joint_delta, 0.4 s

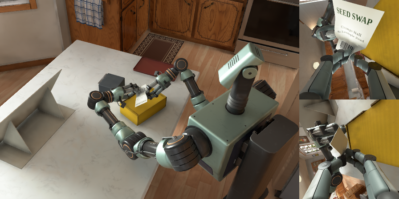R joints 27 -4 104 53 -105 130, 541 -27 1056, 16 81 -56, -11 -55 -83, 0, tips 0 -3 143, 12 -2 144, -12 -1 145. L joints 45 -2 57 81 -99 -93, 602 -9 1063, -15 -98 -15, 26 11 -96, 0, tips 0 8 145, 12 -1 145, -12 -8 147. Torso joints 721. Base. Camera -290 760 2073, 53 -52 -67, -67 -74 4

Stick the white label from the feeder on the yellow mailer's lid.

R504571494571515509500t500517490i500485492m500485492 L498499504500501502500t500487494i500504498m500515493 B500500500
